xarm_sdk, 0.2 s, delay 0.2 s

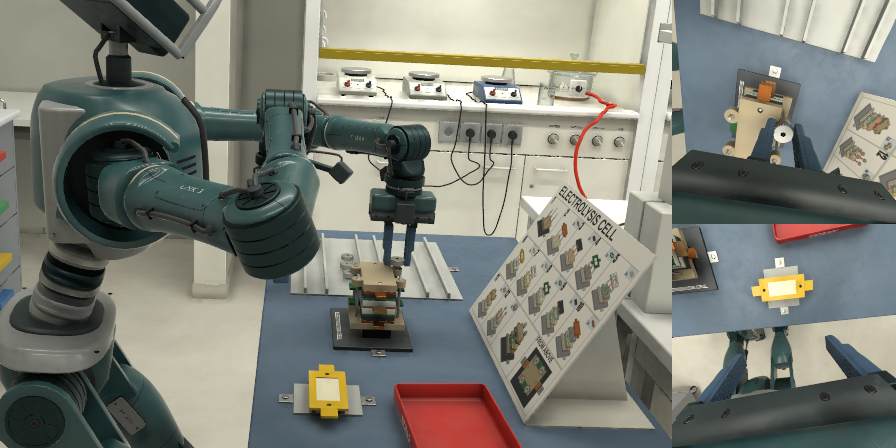R 255 -201 217, -1 0 -100, 0 -100 0, 110. L 498 59 127, -2 1 -100, 99 -12 -2, 24. Base. Camera 128 -1344 619, 17 94 -29, 98 -16 5
right.set_servo_cartesian([254.9, -200.7, 216.9, 179.7, 0.4, -0.1])
right.set_gripper_position(850)
left.set_servo_cartesian([498.0, 59.4, 127.3, -179.0, -0.7, 83.2])
left.set_gripper_position(188)
base.move(0.0, 0.0, 0.0)

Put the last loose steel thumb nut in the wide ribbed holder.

right.set_servo_cartesian([255.8, -201.8, 216.3, 179.8, 0.5, -0.1])
left.set_servo_cartesian([500.8, 53.4, 127.4, -179.6, -0.3, 139.4])
left.set_gripper_position(1)
base.move(0.1, -0.2, 0.0)
